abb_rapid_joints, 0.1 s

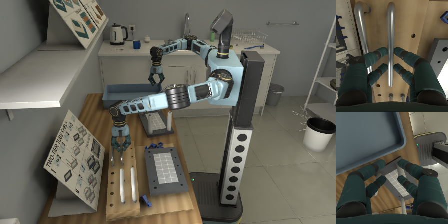R joints 105 61 -105 112 -84 85 59, 445 -252 200, 0 0 -100, -98 18 0, 22, tips 18 -19 131, 19 19 131, -19 19 131, -19 -19 131. L joints 100 48 -124 75 -76 67 -143, 546 346 98, 0 0 -100, -96 -26 0, 9, tips 19 11 132, 19 -15 131, -19 -15 131, -19 11 131. Torso joints 722. Base. Camera 247 1302 859, 6 -87 -49, -100 -9 2
T_ROB_R: MoveAbsJ [105.0,61.4,-105.3,111.8,-84.4,85.3,59.5], vmax, fine, tool0;
T_ROB_R: g_MoveTo 21.7;
T_ROB_R: Set_thumb [18.4,-18.7,130.9];
T_ROB_R: Set_index [18.6,19.2,131.0];
T_ROB_R: Set_middle [-18.6,19.4,131.2];
T_ROB_R: Set_ring [-18.6,-19.3,131.4];
T_ROB_L: MoveAbsJ [100.3,48.2,-123.6,74.6,-75.6,67.1,-143.2], vmax, fine, tool0;
T_ROB_L: g_MoveTo 9.4;
T_ROB_L: Set_thumb [18.8,10.5,131.9];
T_ROB_L: Set_index [18.6,-15.0,131.3];
T_ROB_L: Set_middle [-18.6,-15.2,131.1];
T_ROB_L: Set_ring [-18.6,11.2,131.2];
Set_torso [722.0];
Set_base [0.0,0.0,0.0];

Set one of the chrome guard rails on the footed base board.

T_ROB_R: MoveAbsJ [104.9,61.3,-105.3,111.7,-84.4,85.3,59.5], vmax, fine, tool0;
T_ROB_R: g_MoveTo 21.9;
T_ROB_R: Set_index [18.6,19.2,131.1];
T_ROB_R: Set_middle [-18.6,19.3,131.3];
T_ROB_R: Set_ring [-18.6,-19.3,130.9];
T_ROB_L: MoveAbsJ [100.2,48.1,-123.6,74.5,-75.6,67.0,-143.3], vmax, fine, tool0;
T_ROB_L: g_MoveTo 10.1;
T_ROB_L: Set_thumb [18.8,11.0,130.5];
T_ROB_L: Set_index [18.6,-16.0,130.9];
T_ROB_L: Set_middle [-18.6,-16.1,131.0];
T_ROB_L: Set_ring [-18.6,7.3,131.1];
Set_base [0.1,0.2,0.0];
